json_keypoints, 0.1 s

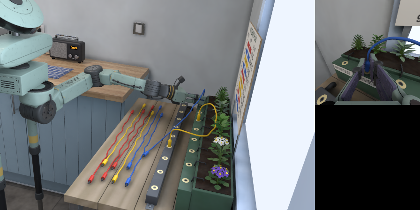R 898 267 119, 91 36 -21, 37 -93 0, 11. Base. Camera 849 -1046 628, -11 91 -40, 98 16 10
{"arm": {"points": [788.4, 224.5, 144.0, 891.8, 281.9, 118.7, 903.2, 253.0, 118.8]}, "base": [0.0, 0.0, 0.000]}

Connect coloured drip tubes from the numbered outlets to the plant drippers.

{"arm": {"points": [787.9, 224.7, 133.1, 892.8, 277.0, 105.8, 900.3, 258.2, 105.8]}}
